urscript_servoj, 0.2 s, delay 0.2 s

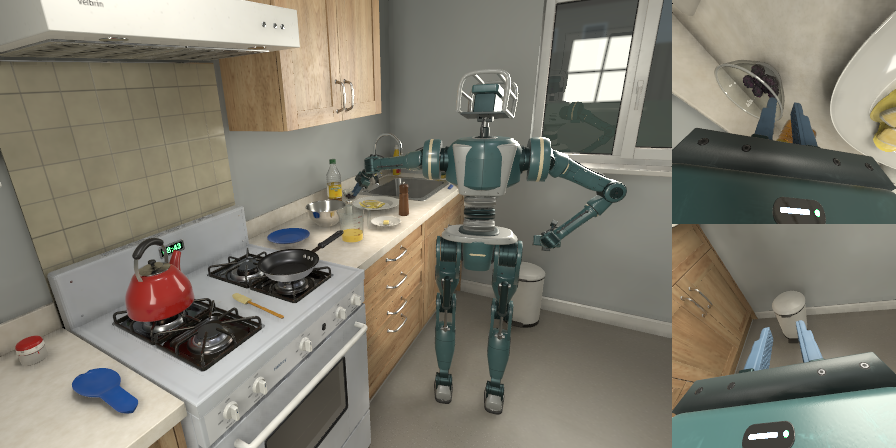R joints 22 66 -115 115 -65 -83 -45, 241 -305 796, 91 -2 -42, -4 -100 -2, 34. L joints 64 71 -72 61 -129 76 -57, 444 708 962, -1 57 -82, -81 -48 -33, 21. Torso joints 462. Base. Camera -1736 34 1574, 88 33 -33, 33 -94 -6
servoj([0.3780, 1.1435, -2.0122, 2.0086, -1.1379, -1.4423, -0.7884]) # right
rq_move(176) # right
servoj([1.1102, 1.2348, -1.2646, 1.0685, -2.2599, 1.3243, -0.9902]) # left
rq_move(205) # left
set_torso([0.462])
set_base([0.000, 0.000, 0.0000])

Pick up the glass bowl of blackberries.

servoj([1.0981, 1.2235, -1.2673, 1.0346, -2.2568, 1.2956, -1.0001]) # left
